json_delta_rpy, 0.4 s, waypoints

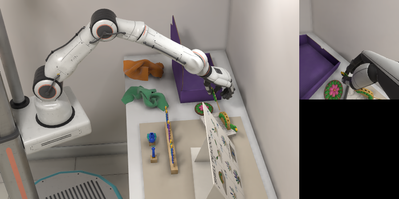R 777 -160 116, 2 17 -98, 99 -14 -1, 16, tips 30 53 177, 31 78 176, 6 102 178, -17 103 172, -39 106 155. Base. Camera -169 -1510 1440, 32 70 -64, 90 -44 -3

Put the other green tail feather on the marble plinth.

{"arm": {"position": {"x": -2.3, "y": -11.1, "z": -5.9}, "rotation": {"roll": -1.0, "pitch": -0.8, "yaw": 0.0}, "grip": 0.01, "thumb": {"thumb_x": 2.4, "thumb_y": 19.6, "thumb_z": -6.7}, "index": {"index_x": -2.1, "index_y": -14.6, "index_z": -6.3}, "little": {"little_x": 0.3, "little_y": 0.4, "little_z": -0.2}}, "base": {"forward": -0.1, "left": -0.1, "turn_left": 0.0}}
